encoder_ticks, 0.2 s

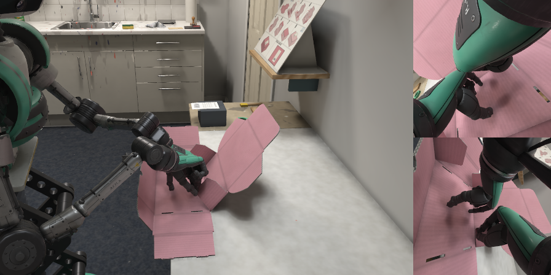R joints 8 19 -16 121 20 -66 -28, 491 -130 852, 37 -16 -92, 67 73 14, 0, tips 14 38 125, 18 50 125, 6 44 73, -10 40 65, -21 39 59. L joints 40 12 -59 99 7 -81 50, 478 -55 817, 0 0 -100, -98 18 0, 40, tips 15 -8 124, 15 -83 125, 7 -44 68, -10 -41 61, -21 -40 55. Torso joints 262. Base. Camera 279 -937 1415, 26 86 -43, 96 -28 1
2137,2263,1868,3423,2272,1294,1724,0,14,38,125,18,50,125,6,44,73,-10,40,65,-21,39,59,2501,2187,1379,3174,2130,1121,2622,40,15,-8,124,15,-83,125,7,-44,68,-10,-41,61,-21,-40,55,262,0,0,2048

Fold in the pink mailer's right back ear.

2105,2318,1953,3505,2428,1251,1693,0,14,41,124,17,51,125,6,44,73,-10,40,65,-21,39,59,2499,2187,1377,3164,2130,1127,2622,43,15,-7,124,15,-86,125,6,-44,70,-10,-41,62,-21,-40,56,262,0,0,2048
